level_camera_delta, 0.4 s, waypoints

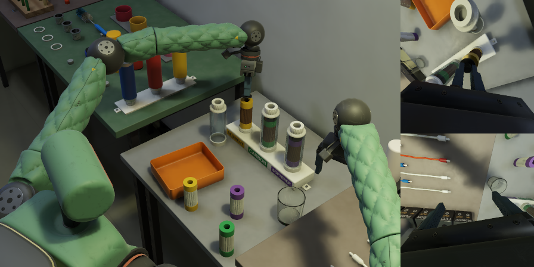R 346 1059 1053, 0 100 0, -81 0 58, 110. L 142 1179 1610, -6 96 -29, 21 30 93, 15. Camera 1292, -1 65 76, 100 2 0

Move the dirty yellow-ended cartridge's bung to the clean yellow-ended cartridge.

R501501502500500500500 L498495495506502499492
